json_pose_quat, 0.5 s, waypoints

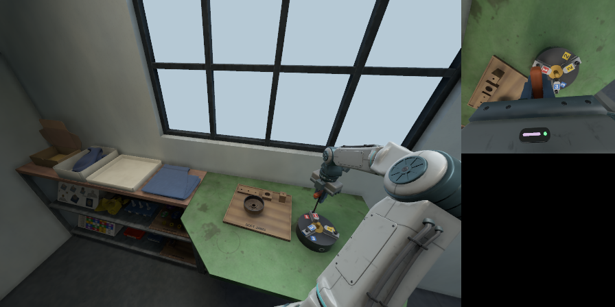R 471 -328 170, 1 0 -100, -96 -29 -1, 15. Base. Camera 12 137 735, 84 -13 -53, -15 -99 0
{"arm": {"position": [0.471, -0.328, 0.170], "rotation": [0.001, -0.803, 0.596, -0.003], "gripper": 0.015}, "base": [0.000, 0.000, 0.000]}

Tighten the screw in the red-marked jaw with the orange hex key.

{"arm": {"position": [0.472, -0.329, 0.164], "rotation": [0.001, -0.759, 0.651, -0.003], "gripper": 0.000}}
